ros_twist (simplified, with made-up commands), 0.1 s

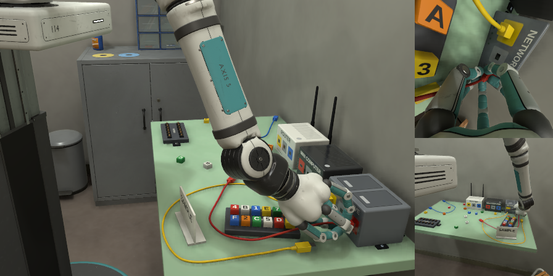R 781 -110 42, 72 31 -62, 69 -34 64, 15, tips 0 -14 146, 14 -7 146, 9 14 142, -12 10 146, -12 -6 145. Base. Camera 658 -754 472, -20 90 -39, 97 23 1

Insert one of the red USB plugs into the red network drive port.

twist: {linear: {x: -0.032, y: -0.012, z: 0.058}, angular: {x: -0.12, y: 0.10, z: -0.20}}
gripper: {position: 0.017}
thumb: {thumb_x: 0.000, thumb_y: -0.016, thumb_z: -0.004}
index: {index_x: 0.014, index_y: -0.008, index_z: -0.004}
middle: {middle_x: 0.011, middle_y: 0.015, middle_z: -0.004}
ring: {ring_x: -0.007, ring_y: 0.014, ring_z: -0.002}
little: {little_x: -0.019, little_y: -0.012, little_z: -0.003}
cmd_vel: {linear: {x: 0.000, y: 0.000}, angular: {z: 0.00}}
